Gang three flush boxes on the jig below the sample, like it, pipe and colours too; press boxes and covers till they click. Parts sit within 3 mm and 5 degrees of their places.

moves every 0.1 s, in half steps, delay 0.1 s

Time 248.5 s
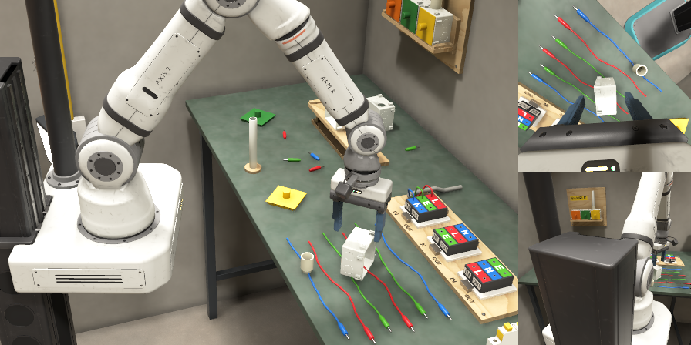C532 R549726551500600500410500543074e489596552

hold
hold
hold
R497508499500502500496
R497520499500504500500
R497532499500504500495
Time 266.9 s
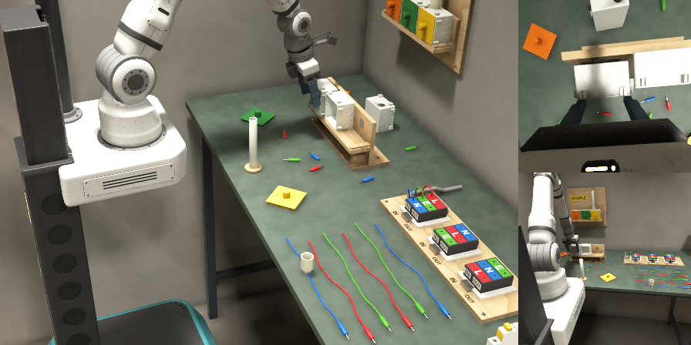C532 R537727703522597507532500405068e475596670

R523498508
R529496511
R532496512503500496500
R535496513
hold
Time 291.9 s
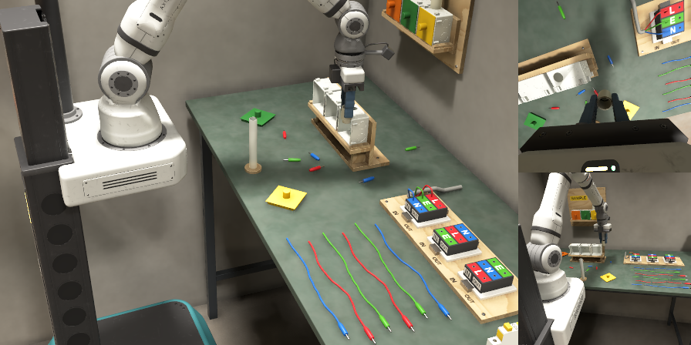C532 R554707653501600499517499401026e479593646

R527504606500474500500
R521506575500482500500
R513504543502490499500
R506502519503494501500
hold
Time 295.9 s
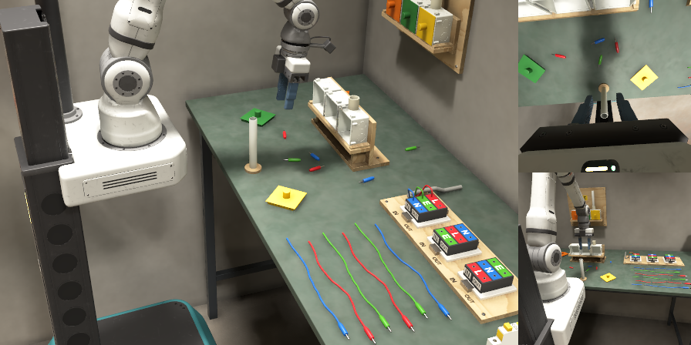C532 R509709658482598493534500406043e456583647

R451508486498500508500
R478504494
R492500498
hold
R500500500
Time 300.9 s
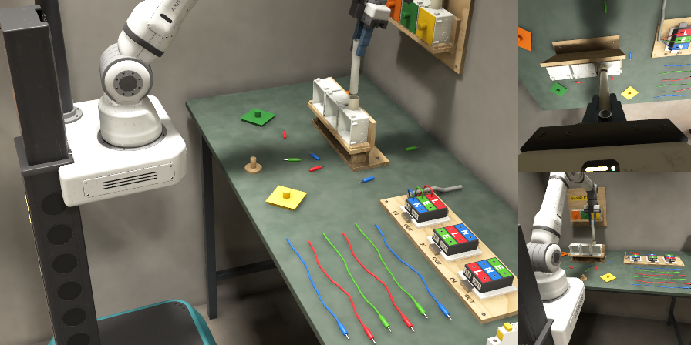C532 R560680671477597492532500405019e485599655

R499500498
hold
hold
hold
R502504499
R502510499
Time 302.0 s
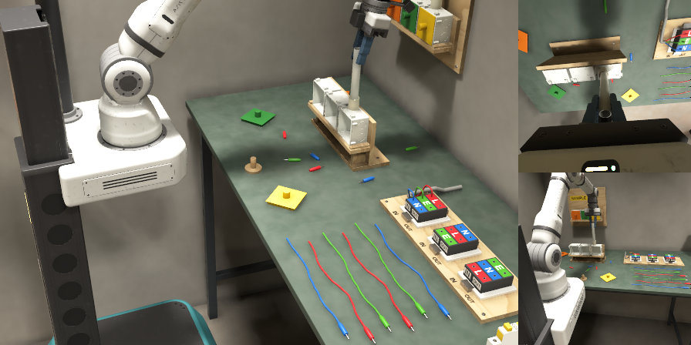C532 R560686671477597492532500405019e487601655

R500522500
R500518500
R500510500
hold
R499504498
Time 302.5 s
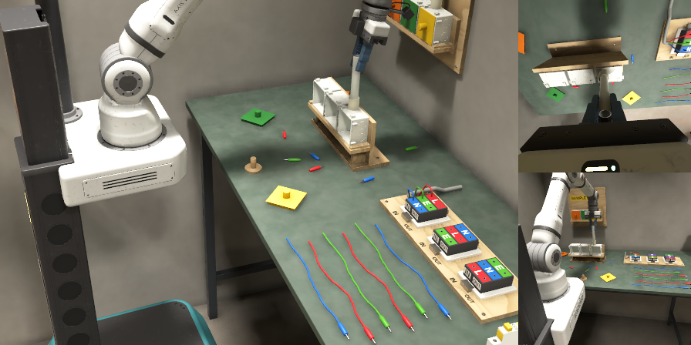C532 R560690671477597492532500405019e488601655

hold
hold
R499504498500500500514
hold
hold
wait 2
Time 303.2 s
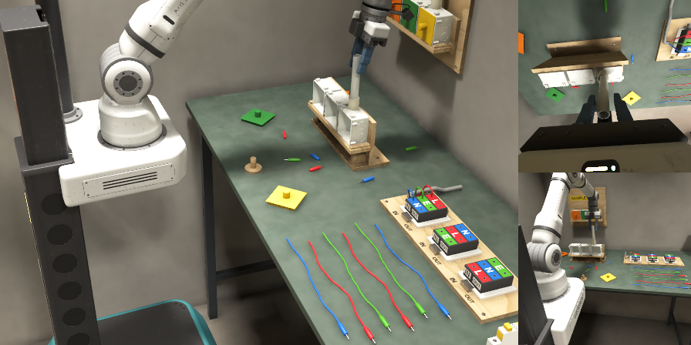C532 R560690670477597492532500405033e488601655

hold
hold
hold
R503488501
R505476502
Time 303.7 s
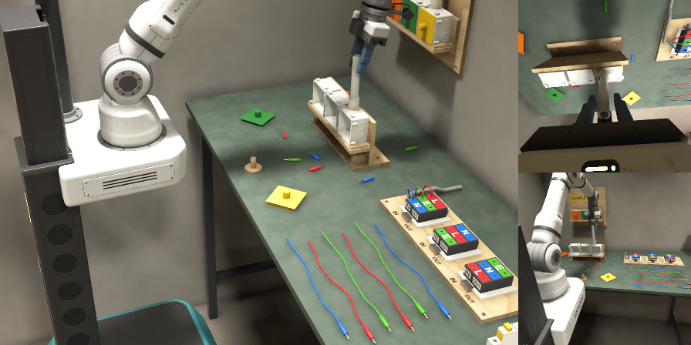C532 R560689671477597492532500405033e488601655

R509458504
R512440505500500500508
R512426498
R509430483499504503509
R487480452500510512500
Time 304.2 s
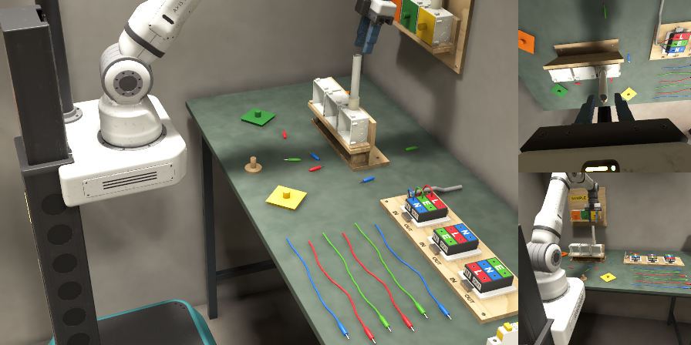C532 R563673670476597492531500405042e487601654

R463538422499516519500
R450568411497518520500
R446576416497518520500
R445582425497518520500
R445588430497518520500
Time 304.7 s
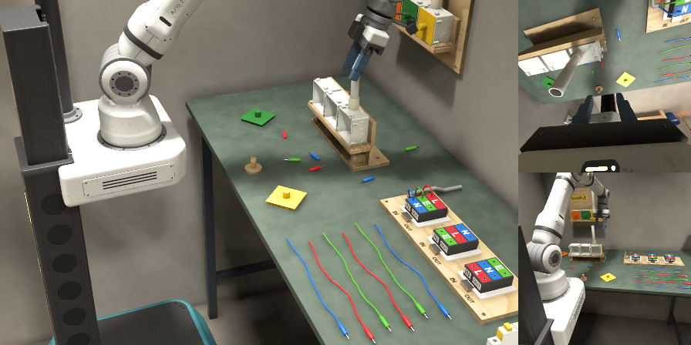C532 R550690649458591496515503401042e489601644

R443590435499518519500
R442592441499518519500
R444594444497518520500
R446596443498518522500
R445594442497518520500
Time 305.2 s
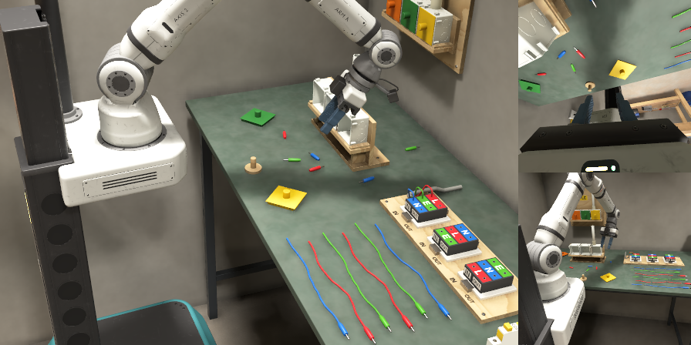C532 R534716632442581504497503400042e497608635

R445592442497518520500
R448584449498516517500
R457574455499514514500
R468552467499510510500
R479532479499506507500
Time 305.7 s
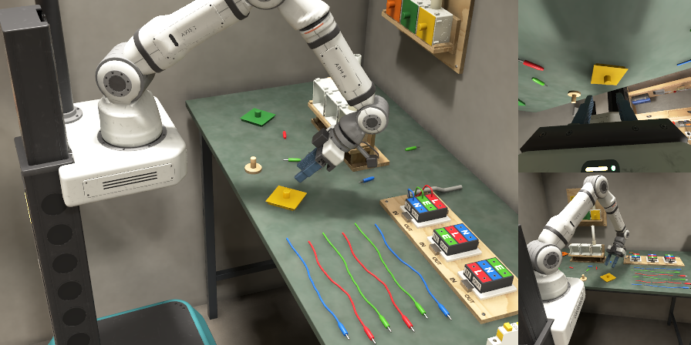C532 R522736620431572513482500402042e506621623

R491514491
R498504497
hold
hold
R500500500
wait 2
R495510503500502500494
R488522507500500500486
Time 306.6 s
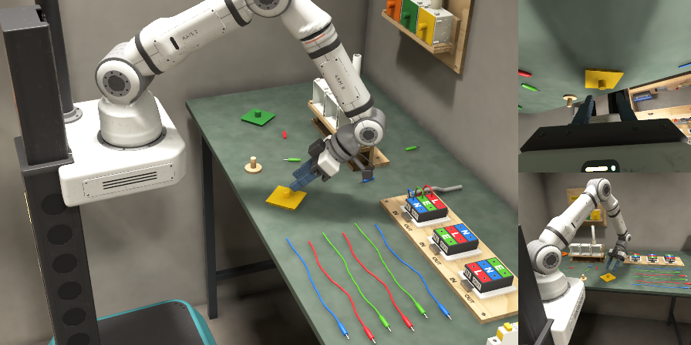C532 R520739618431571513481500402042e507623622

R483532507
R483534507
R484528504
R489520501
hold
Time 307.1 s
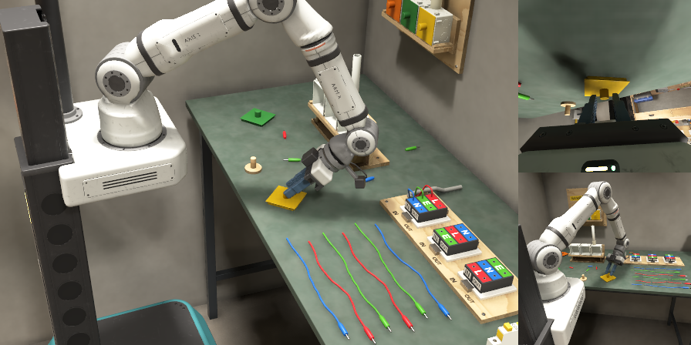C532 R516747620430570513481500402028e509626622

R500502500
R500500500500500500472
hold
hold
hold
hold
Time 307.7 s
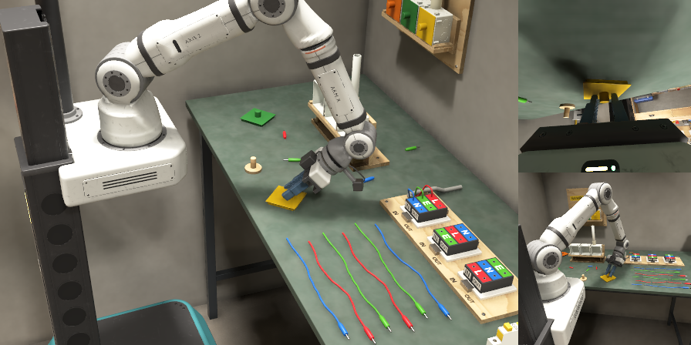C532 R516747620430570513481500402017e509626622

hold
hold
hold
R500488500
R502476503503502498500
R510466517521510493500
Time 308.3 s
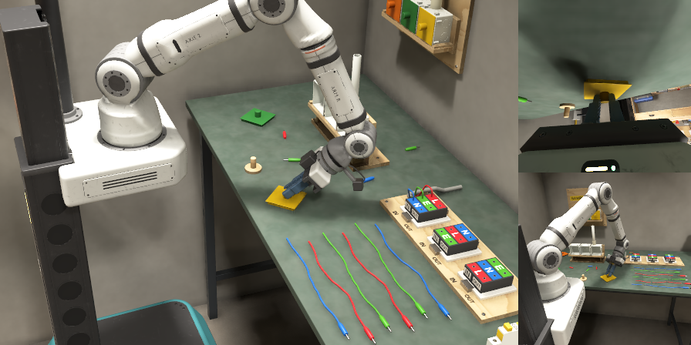C532 R516746620430571513481500402014e508624622

R519460530541518487500
R531464543558524477500
R537472550568530469500
R541476553569532464500
R544476551567534460500
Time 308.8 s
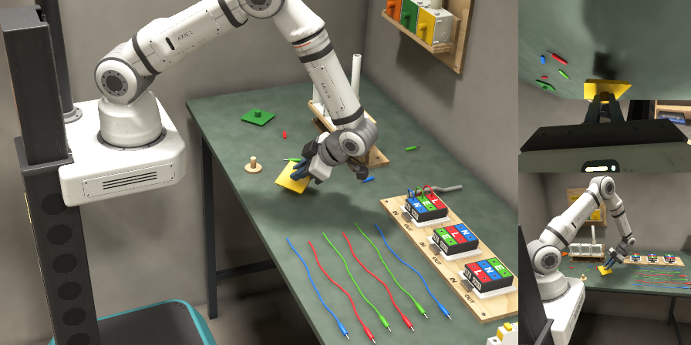C532 R523737631452566558468548419014e502621612

R547472552562536454500
R549470551556540448500
R552470549549544443500
R554470548539548442500
R552470544526548444500
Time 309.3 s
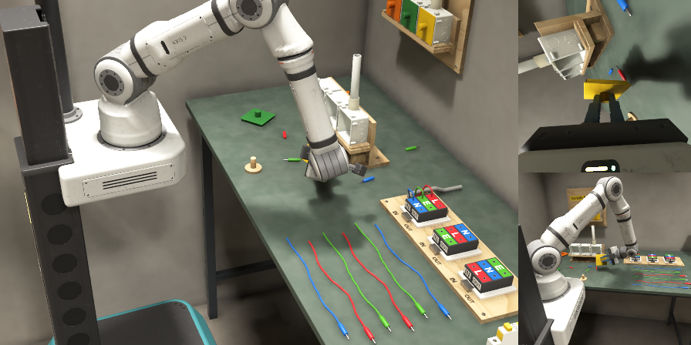C532 R537729644506536593482592466014e500622605

R546474538515544448500
R532482525505532463500
R519490514500520479500
R509496509500510488500
hold
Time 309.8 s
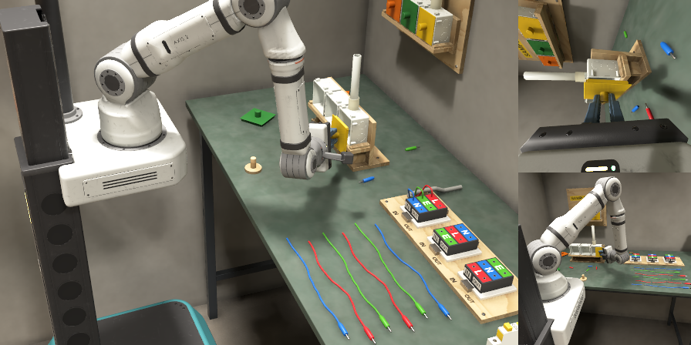C532 R547724651544519588507597475014e502622608

hold
R500498500
hold
hold
hold
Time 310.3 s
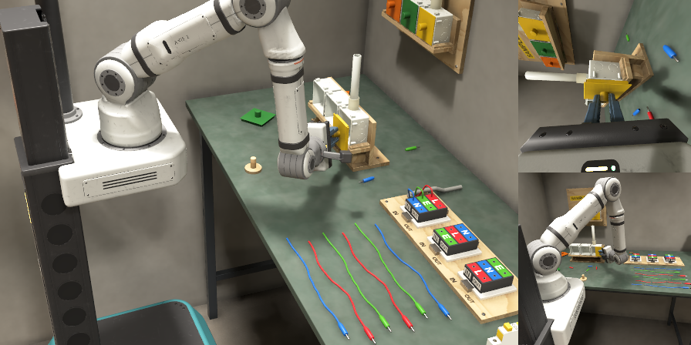C532 R547724652544519588508597475014e502622608

R500502509
R500504521
R501506538
R499506548
R498506542502500499500
R499504528
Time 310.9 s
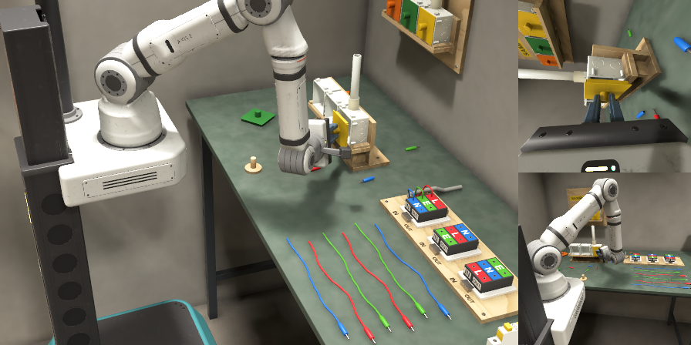C532 R547725660544519588508597475014e505623614

R509500516
R517498509
R517498506
R515500506
hold
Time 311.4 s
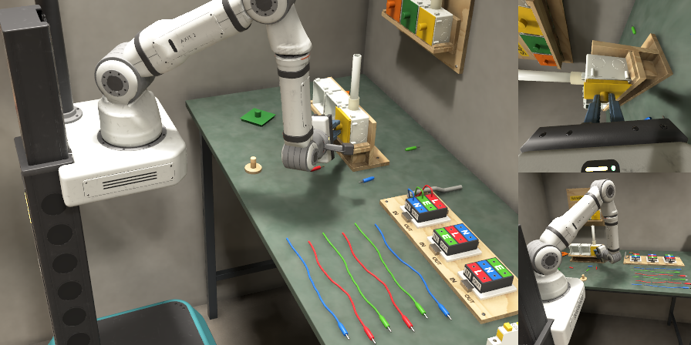C532 R549726664544518588509597476015e506624617

R511498503
hold
hold
R505498502
R499498498
R488496486
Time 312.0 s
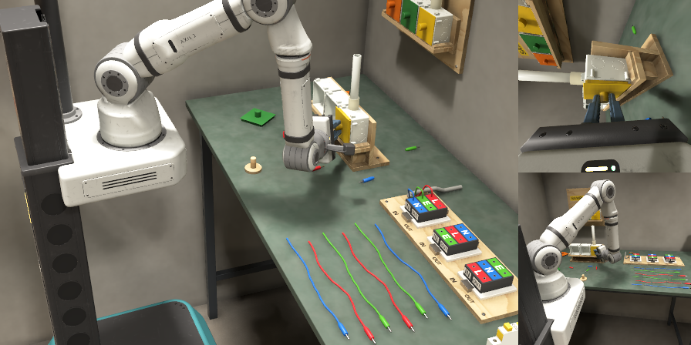C532 R550726664544518588509597476015e506624617

R480494472
R484490459
R494490453499500498500
R499492462
R501494477
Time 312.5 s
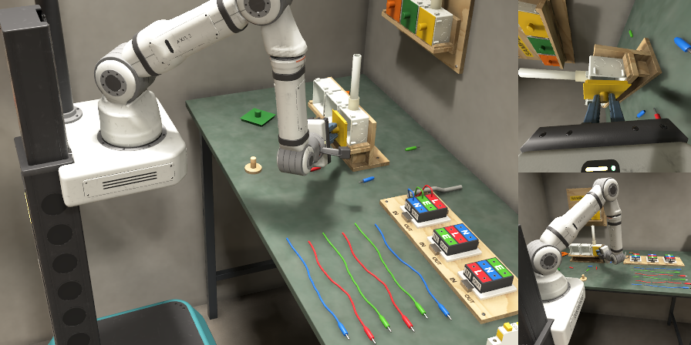C532 R547724655545518588509597476015e502622609

R501496490
R501500497
R499500498
hold
hold
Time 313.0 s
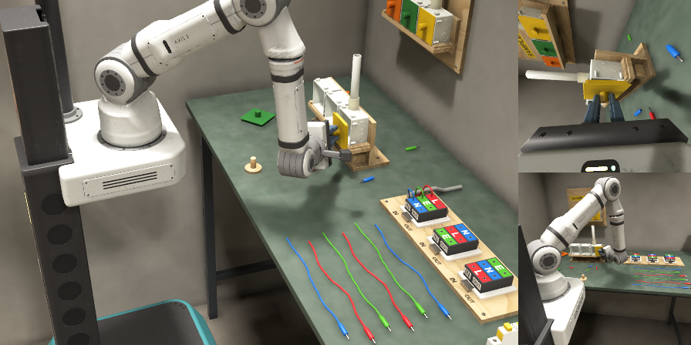C532 R547723652545518588509597476015e502622608

hold
R500502509
R500504521
R499508535499500503500
R499512544500500504500
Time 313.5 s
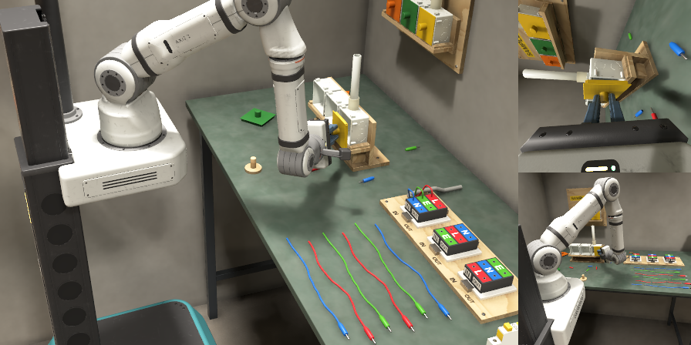C532 R547724657544518588508597475015e503622611

R498510538
R500506525
R508502514
R514500508
R517500506
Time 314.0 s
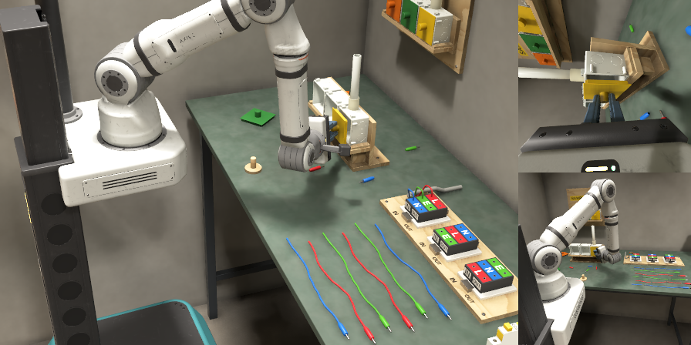C532 R548726663544519588507597476015e506623616

R515498506
R508498502
R504498500500500500500
hold
hold
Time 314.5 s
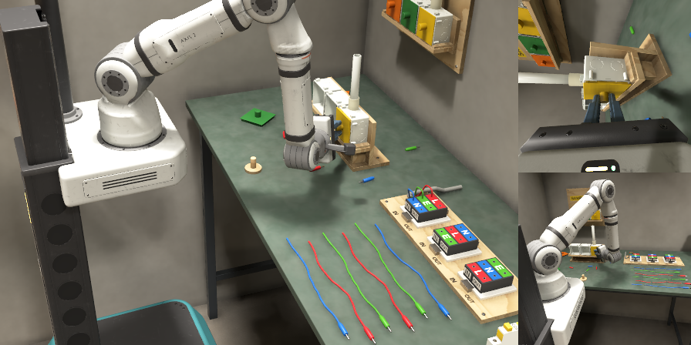C532 R550726664544519588507597475015e506624617

R508498502
R512498505
R515498506
R519498505
R514498504
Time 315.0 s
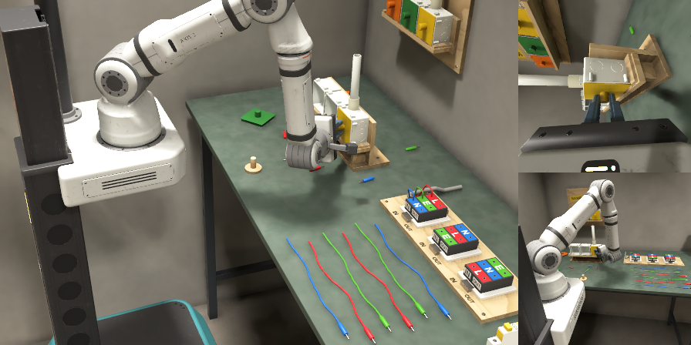C532 R551726664543520588507597475015e506624618

R508498502
R500498500
R494498497
hold
R493498495
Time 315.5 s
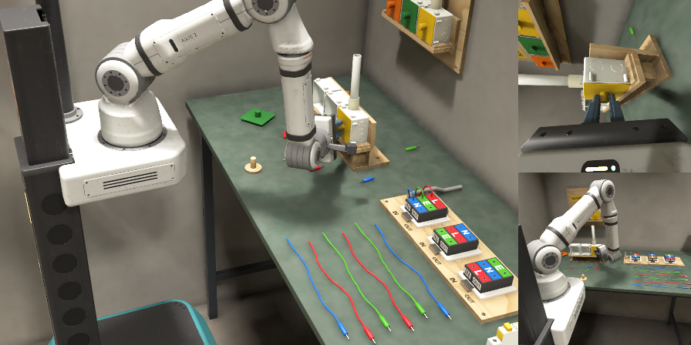C532 R551726664544519588507597475015e506624618

hold
hold
R494498497500498500516
hold
hold
R496500497
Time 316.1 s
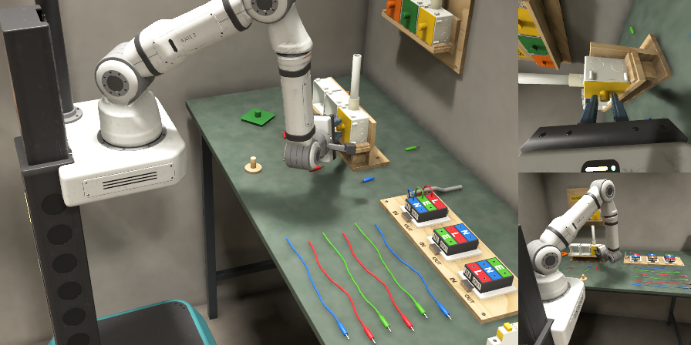C532 R550726664544519588507597475031e506623617

hold
hold
hold
hold
R492498498
R477496492
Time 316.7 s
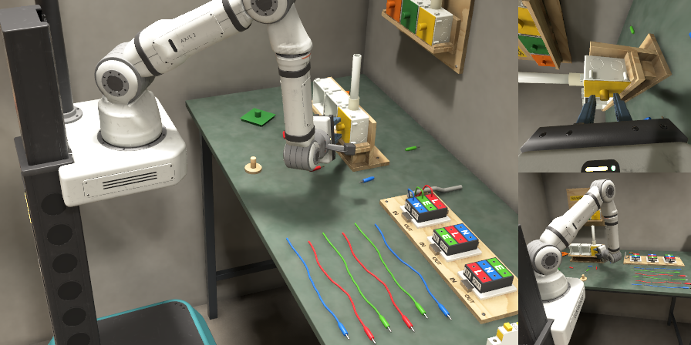C532 R549726664543519588507597475031e506623617

R459496484
R439490481501500502504
R422464491506490510500
R409436505509480520506
R404422517508474527500
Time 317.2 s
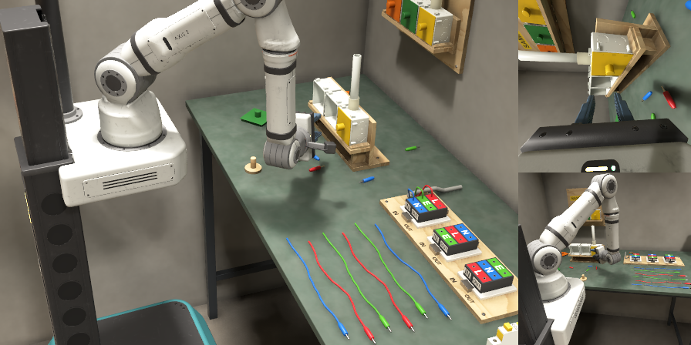C532 R532718661536519591501598479040e498615612

R402416525505466529500
R401418537498456529500
R400428551492448527500
R404446570485436527500
R412462584478426526503
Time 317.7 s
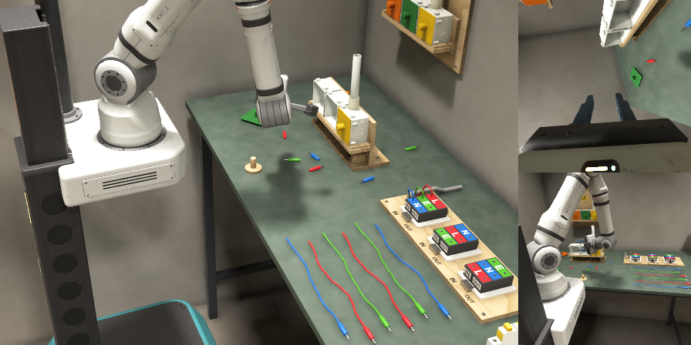C532 R505699673490527596485595472040e480596625

R425480592472422520500
R435496593468422513500
R447508589464426506500
R459520587460430502500
R473536584454432496500
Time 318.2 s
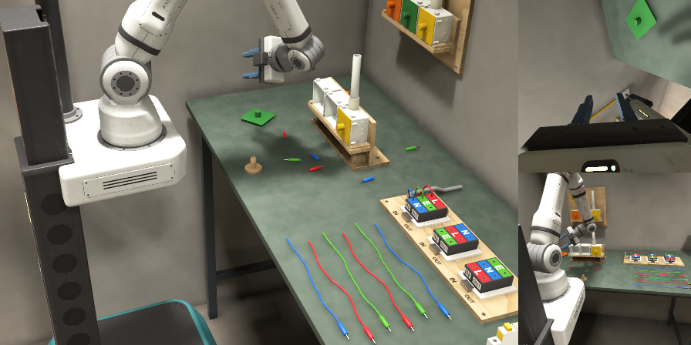C532 R489699697430548553507579439043e479594653

R487552580449436492500
R508570571446444489500
R524586564444454485500
R538598556445464480500
R545600548451470474500
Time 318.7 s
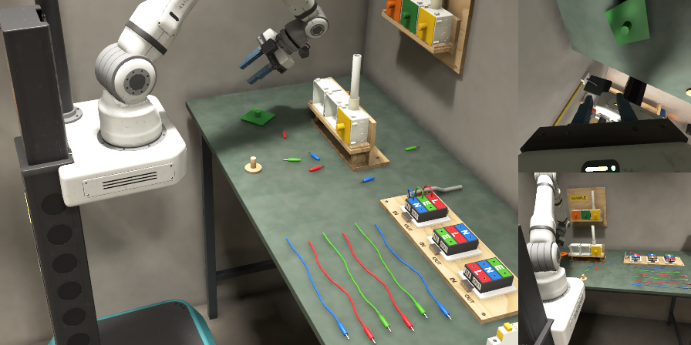C532 R493719716426565484550537422043e485613687

R547594543458476471500
R542582538465482469500
R531560526475488475500
R518534515487494484500
R509514504496498493500
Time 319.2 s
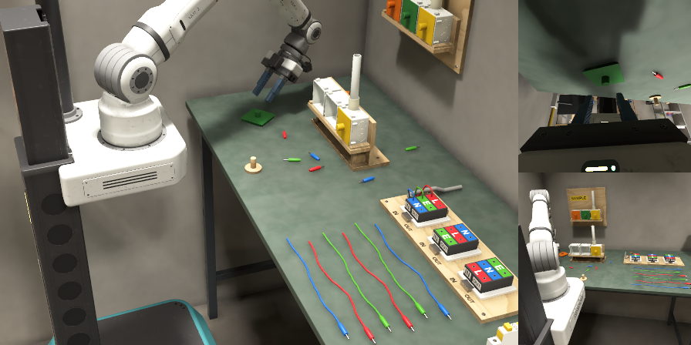C532 R502738725446570453567501425043e487632704

R504504500
R502502499499500498500
hold
hold
hold
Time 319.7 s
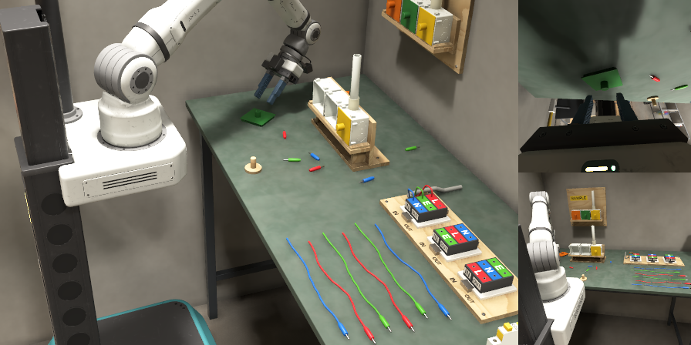C532 R503739725448570452567499426043e487633705

R496508493501500502493
R490520487503500501485
R486532483
R487534484
R489528488
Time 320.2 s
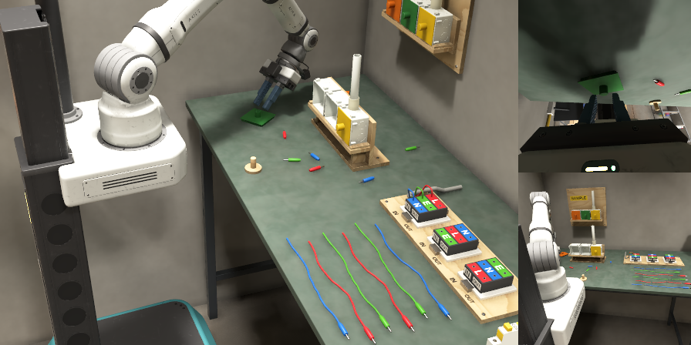C532 R500745722447571453567500426028e488634705

R492520493
hold
hold
R500500500500500500472
hold
hold
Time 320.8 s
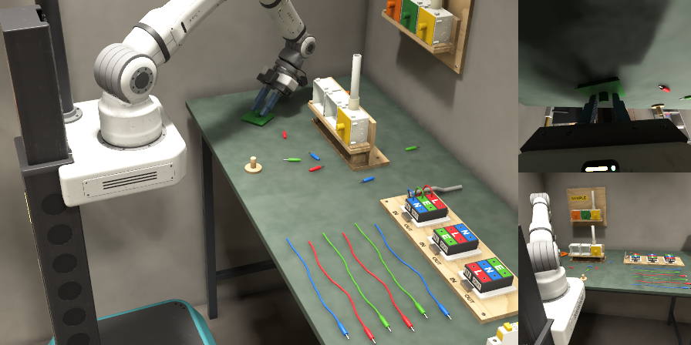C532 R499748721447571453567500426028e488635705

R500498500
hold
hold
hold
hold
R500488500
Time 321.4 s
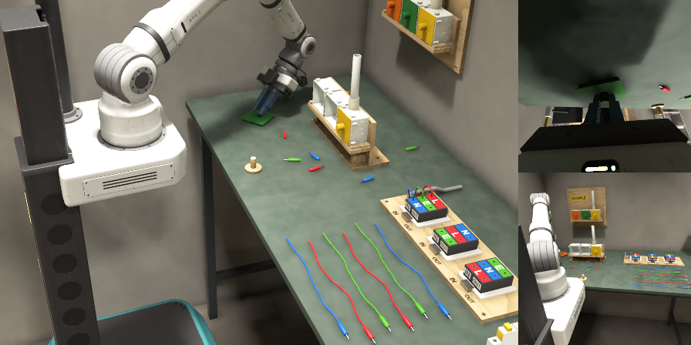C532 R499748721447571453567500426015e488635705

R503476496495498496500
R512466477481490478500
R522462458465482462500
R532468446455476447500
R539476439451470436500
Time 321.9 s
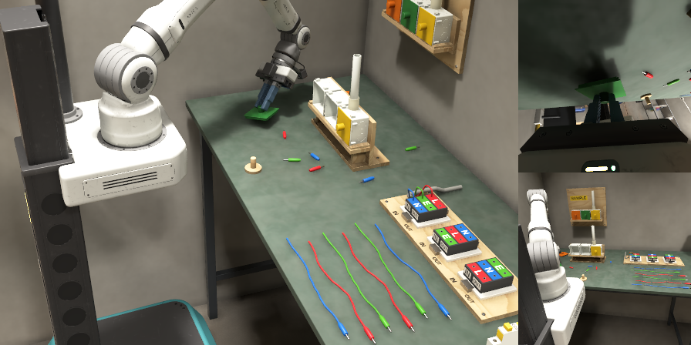C532 R503740715466569436571474434014e481629707

R543476437456464429500
R544472439462458427500
R546466442469454428500
R549460448477448430500
R552456453490442432500
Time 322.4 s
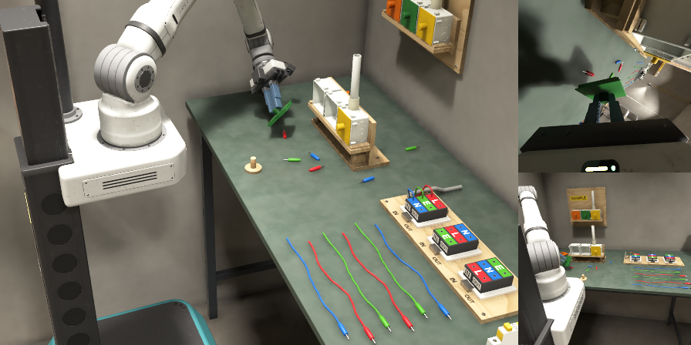C532 R515733698533542415549416478014e471625712

R555456458503438439500
R560466469518438446500
R564480478529444457500
R550492488527460474500
R531498494521478488500
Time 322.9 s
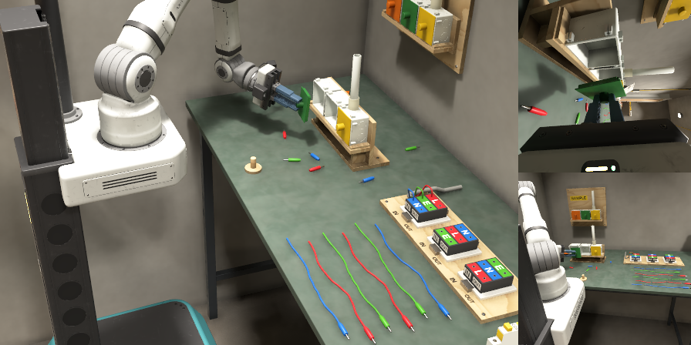C532 R530724689585519451512402482014e473620707

R514500497513490495500
R506500499
hold
hold
hold
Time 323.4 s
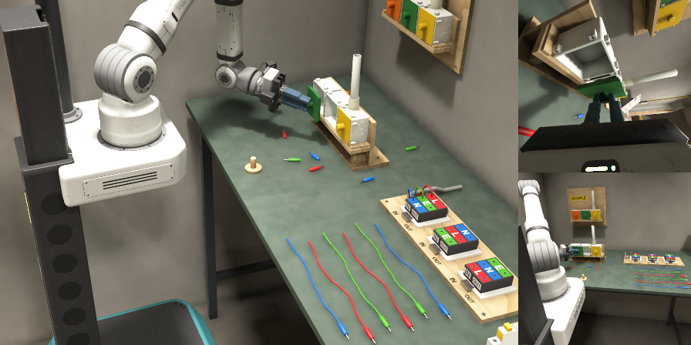C532 R533724689589520459510404475014e475620705

R505502493
R514504483
R526506472
R533508465
R529506470
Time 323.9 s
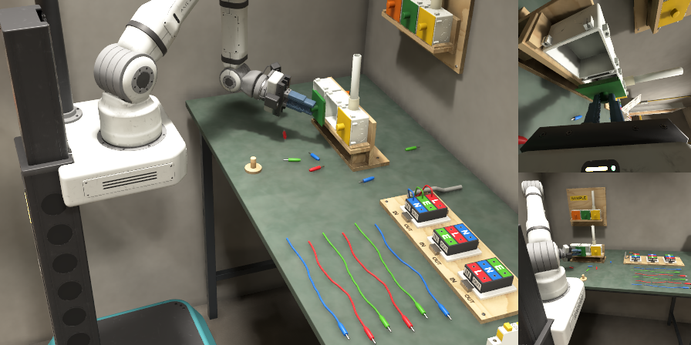C532 R538726684589520458510404475014e480621701

R521504479501498497500
R515502494
R515500503500500500500
R517498506
R516498505
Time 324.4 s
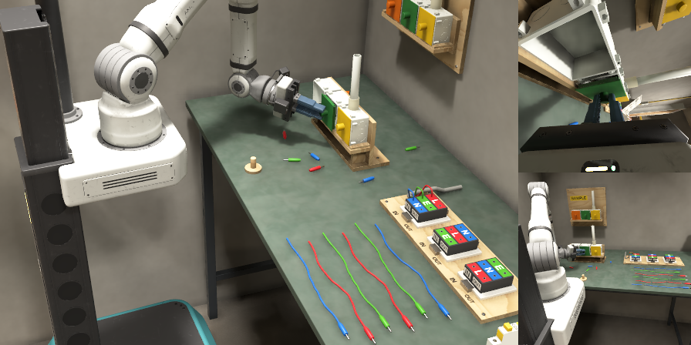C532 R543726682589519459509404475014e484622699

hold
R505498502
hold
hold
R508498502
R514498504
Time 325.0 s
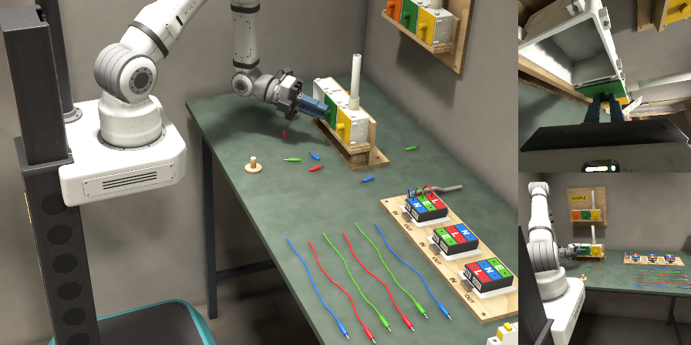C532 R545726682589520459510404475015e484622698

R519498505
R523498508
R517498506
R511498503
R503498501
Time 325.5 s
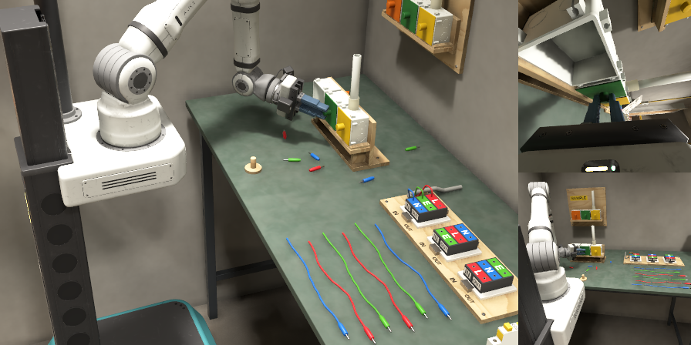C532 R545726682588520458510404475015e484622698

R496498497
R495498496
hold
hold
R494498497499502498516
hold
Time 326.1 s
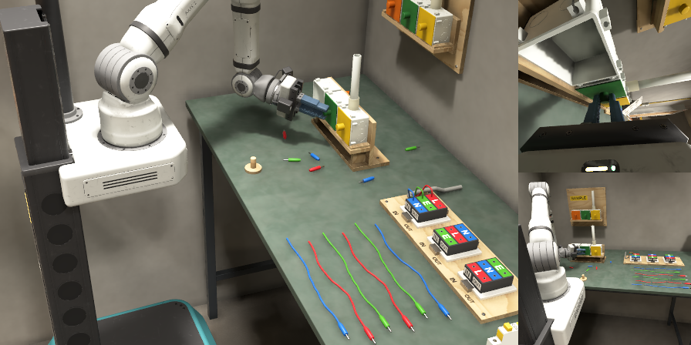C532 R545726682589520459510404475015e485622698

hold
R497498499
hold
hold
hold
R500500500
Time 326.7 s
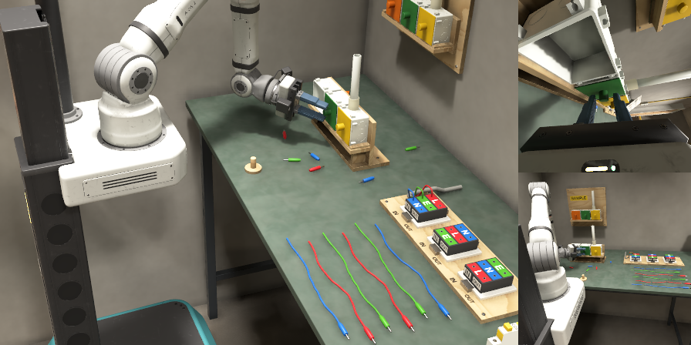C532 R544726682589519459509404475031e484622699

hold
hold
R489498497
R477498492
R455496484
R439492486497496504509
